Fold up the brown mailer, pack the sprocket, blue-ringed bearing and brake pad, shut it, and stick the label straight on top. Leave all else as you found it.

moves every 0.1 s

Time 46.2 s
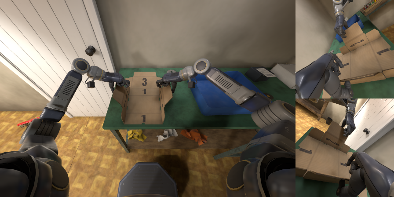C550 R525612355482598505405482526028t518518606i516578607m506544574r490540566l477537559e607577289 L456612354518598506406519470027t518482606i516422608m506456574r490460566l477463559e396598280 E500550

R539504496498485493500t498498500l501502500e501496500 L462504495498514507500t498502501l501499500
R534501496498487493500t498498501 L467501496498513507500l501498501
R524489496499488494500 L477489496499512506500
R513478496499490496500 L487478496499510505500t499501500
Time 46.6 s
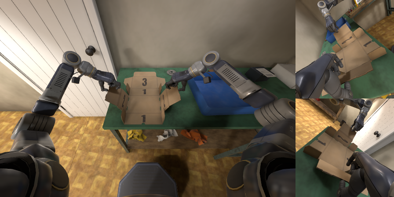C550 R538609354490600501401490507029t516517607i516578607m506544574r490540566l478539559e608574289 L443609352509600501401509488029t517484607i516422608m506456574r490460566l478461560e394591283 E500550

R506477497499493497500 L494477497499507503500
R502482498500495498500 L498482498500505502500
R500490498 L500490499l501500500
hold
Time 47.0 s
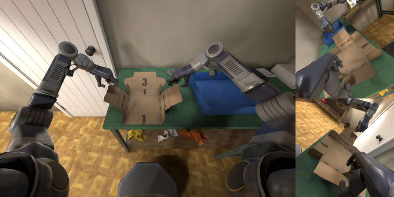C550 R539603353493600500400493501030t516516607i516578607m506544574r490540566l478539559e607570291 L442603351507600500400507495029t516484607i516422608m506456574r490460566l479461560e394585286 E500550

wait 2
Rt500499501i500501502m500500501
Rt501495508i500507510m500501512
Rt502486515i502517516m499514535
Rt499478514i506522513m499537546
